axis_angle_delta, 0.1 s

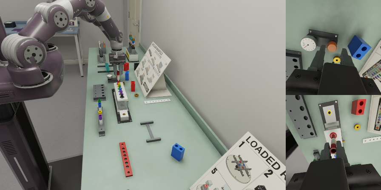R 444 105 976, 1 0 -100, 99 -10 1, 18. L 494 336 871, 0 0 -100, 99 -10 0, 42. Base. Camera 241 -871 1436, 30 79 -53, 94 -34 4

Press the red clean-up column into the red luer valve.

right position: 0.0 0.0 -0.4; gripper: 0.0
left position: 0.0 0.0 0.0
base: 0.0 0.0 0.0
